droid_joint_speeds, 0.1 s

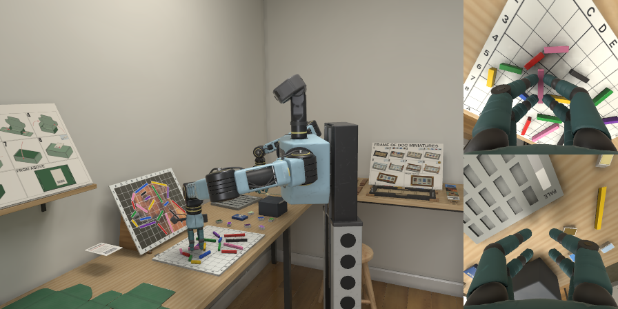R joints 67 128 -90 114 -83 67 -42, 203 -569 82, 0 1 -100, -89 -46 -1, 25, tips 19 -21 131, 19 21 131, -19 21 130, -19 -20 131. L joints 86 31 -103 96 -95 76 -8, 463 92 39, 0 0 -100, 27 -96 0, 5, tips 19 11 131, 19 -11 131, -19 -11 130, -19 10 130. Torso joints 653. Base. Camera 211 1357 585, 8 -99 -15, -100 -7 -4

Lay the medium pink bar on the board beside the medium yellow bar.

[0.15, 0.07, -0.40, -0.76, 0.22, -0.12, -1.27, 0.78, 0.000, 0.000, 0.000, 0.000, 0.000, 0.000, 0.000, 0.000, 0.000, 0.000, 0.000, 0.000, -0.01, 0.00, 0.00, -0.01, 0.00, -0.01, 0.00, 1.00, 0.000, 0.000, 0.000, 0.000, 0.000, 0.000, 0.000, 0.000, 0.000, 0.000, 0.000, 0.000, 0.003, 0.000, 0.000, 0.00]
